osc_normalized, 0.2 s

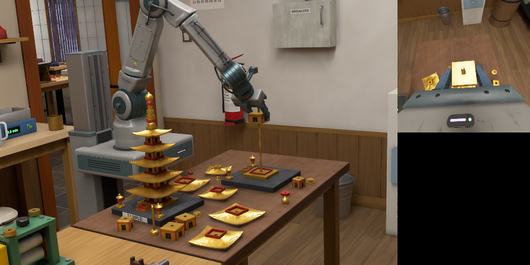R 449 242 253, 2 70 -71, 100 -3 0, 55. Base. Camera 1373 -1442 631, -56 80 -22, 82 57 -6

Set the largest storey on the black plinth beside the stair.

[-0.003, -0.002, -0.306, 0.000, 0.000, 0.000, 0.17, 0.000, 0.000, 0.000]
